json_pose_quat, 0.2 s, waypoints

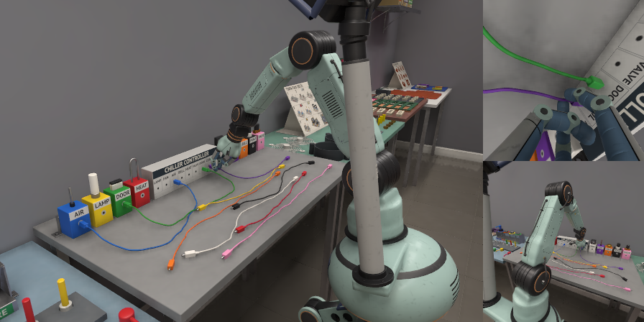R 546 -76 859, 47 0 -88, 88 0 47, 16, tips 0 28 101, 9 4 147, -9 4 147. Base. Camera -253 933 1354, 53 -77 -34, -82 -57 1
{"arm": {"position": [0.546, -0.076, 0.859], "rotation": [0.173, 0.685, 0.687, 0.173], "gripper": 0.016, "thumb": [0.000, 0.028, 0.101], "index": [0.009, 0.004, 0.147], "middle": [-0.009, 0.004, 0.147]}, "base": [0.000, 0.000, 0.000]}

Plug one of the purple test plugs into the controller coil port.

{"arm": {"position": [0.545, -0.076, 0.859], "rotation": [0.172, 0.684, 0.687, 0.174], "gripper": 0.001, "index": [0.002, 0.003, 0.143], "middle": [-0.003, 0.004, 0.144]}}
